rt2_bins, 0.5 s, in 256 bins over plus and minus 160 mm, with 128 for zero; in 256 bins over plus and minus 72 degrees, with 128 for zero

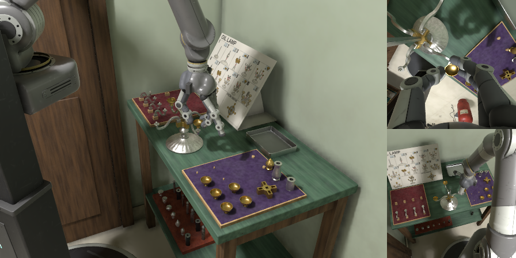R 374 -341 156, 0 0 -100, 0 -100 0, 27, tips 0 -27 176, 30 5 176, 0 24 178, -30 98 174. Base. Camera -516 -772 712, 77 38 -51, 44 -90 -1

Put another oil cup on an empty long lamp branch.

0 128 128 127 128 128 128 234 128 128 128 128 128 128 128 128 128 128 128 128 128 128 128
